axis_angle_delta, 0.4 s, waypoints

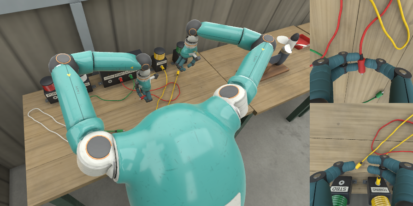R 456 -309 931, 0 1 -100, -9 100 1, 22, tips 0 -20 130, 12 19 131, -12 19 131. L 400 -37 872, 1 0 -100, -99 -15 -1, 8, tips 0 14 128, 12 -11 130, -12 -12 130. Base. Camera -175 189 1614, 55 -28 -79, -42 -91 2

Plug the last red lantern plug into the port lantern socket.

right position: 0.0 0.0 0.0; gripper: 2.2; thumb: 0.0 0.0 0.0; index: 0.0 0.0 0.0; middle: 0.0 0.0 0.0
left position: 1.3 6.1 0.5; rotation: 0.01 0.01 1.00 40.4; gripper: 0.0; thumb: 0.0 -0.8 -0.5; index: 0.0 0.7 -0.4; middle: 0.0 0.8 -0.4
base: 0.0 0.0 0.0
